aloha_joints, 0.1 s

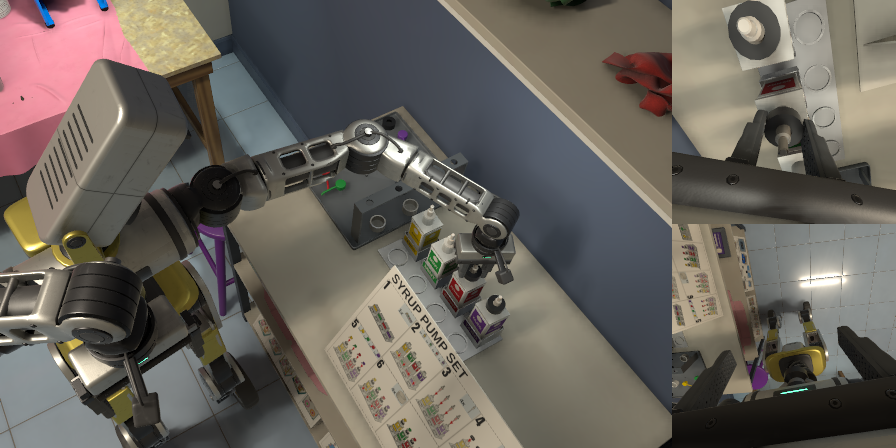R joints 161 4 -124 64 -19 107 -131, 341 -25 586, 0 0 -100, 0 -100 0, 110. L joints 73 82 -80 63 91 -83 -57, 373 628 156, 0 -1 -100, -61 -79 0, 37. Torso joints 482. Base. Camera 642 -20 1302, -40 36 -84, 62 78 4
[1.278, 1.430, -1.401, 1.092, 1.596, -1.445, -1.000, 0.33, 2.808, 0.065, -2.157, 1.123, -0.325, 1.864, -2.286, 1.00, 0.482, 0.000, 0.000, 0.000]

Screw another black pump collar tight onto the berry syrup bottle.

[1.340, 1.431, -1.480, 1.095, 1.604, -1.431, -1.459, 0.00, 2.808, 0.065, -2.157, 1.126, -0.325, 1.862, -2.286, 1.00, 0.482, 0.000, 0.000, 0.000]
